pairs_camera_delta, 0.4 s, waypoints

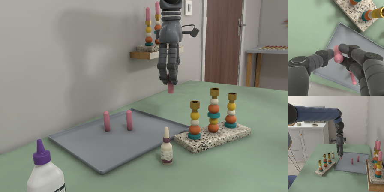R 89 -61 824, 3 96 27, -36 27 -89, 7, tips 0 -15 176, 15 14 178, -15 15 178. Base. Camera 343, -4 -96 -27

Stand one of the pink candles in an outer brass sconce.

position x=+150 y=-26 z=-63 rotation rx=-0.4 ry=+0.2 rz=-0.6 grip=-7 thumb thumb_x=+0 thumb_y=+6 thumb_z=-2 index index_x=+0 index_y=-4 index_z=-1 middle middle_x=+0 middle_y=-5 middle_z=-2 | base forward=+0 left=+0 turn_left=+0.0
